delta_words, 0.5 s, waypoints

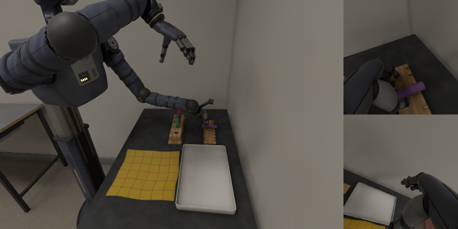R 7 161 674, 0 100 0, 95 0 -32, 96, tips 15 -12 123, 21 106 124, 4 106 125, -13 107 122, -28 104 102. L 189 632 958, 42 91 -7, -14 -1 -99, 22, tips 15 -22 124, 15 -73 126, 6 -44 74, -10 -40 66, -21 -39 59. Camera 685, -3 50 86, 100 7 0

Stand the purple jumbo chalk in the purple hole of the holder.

R right 0 L down 28 tipaway 0 close 9t500495500i500508500m500500500r500500500l500500500
